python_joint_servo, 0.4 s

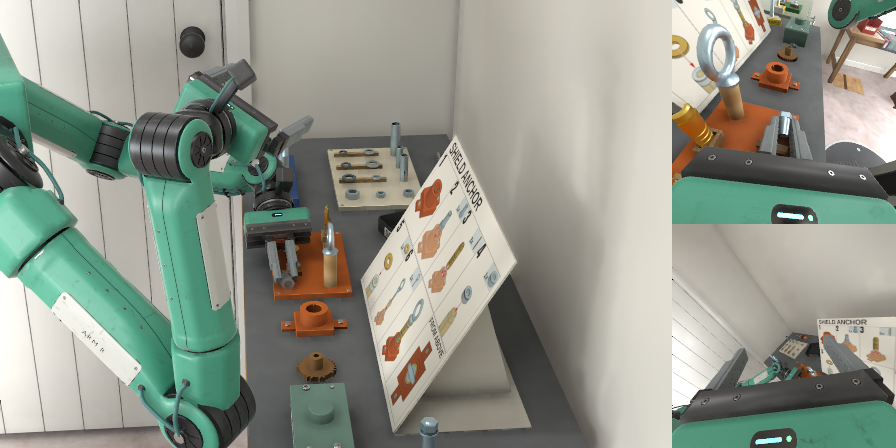R joints 38 34 41 135 -87 98 29, 415 -362 455, 75 65 -7, 57 -71 -42, 110. L joints 46 24 -61 92 -79 56 -60, 537 -76 26, -17 -87 -47, -98 20 0, 16. Torso joints 587. Camera -7 -1615 951, 34 82 -45, 92 -38 0
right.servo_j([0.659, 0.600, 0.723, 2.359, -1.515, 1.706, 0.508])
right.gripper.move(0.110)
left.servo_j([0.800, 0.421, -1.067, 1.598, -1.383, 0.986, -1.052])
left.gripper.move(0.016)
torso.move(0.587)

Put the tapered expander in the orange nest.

left.servo_j([0.830, 0.423, -1.086, 1.614, -1.413, 0.993, -1.001])
left.gripper.move(0.009)
